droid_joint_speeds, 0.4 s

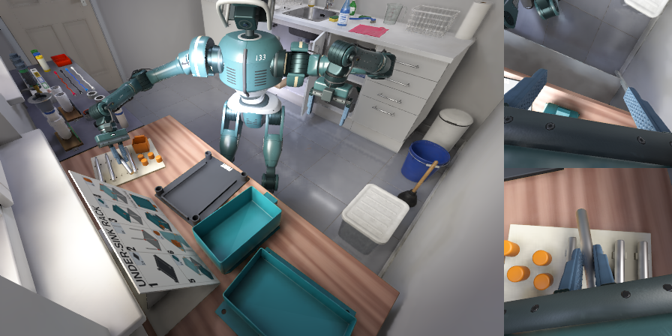R joints 20 69 -16 85 -85 66 -64, 502 -451 71, 45 39 -80, 82 -54 19, 16. L joints 120 72 -93 114 110 -110 20, 359 330 283, -1 0 -100, 43 90 0, 110. Torso joints 313. Base. Camera 1102 201 742, -69 -12 -71, -18 98 0

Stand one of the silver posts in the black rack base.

[0.58, -0.22, -0.39, 0.28, -0.64, 0.31, 0.08, 1.00, 0.00, 0.00, 0.00, 0.00, 0.00, 0.00, 0.00, 0.00, 0.000, 0.000, 0.000, 0.000]
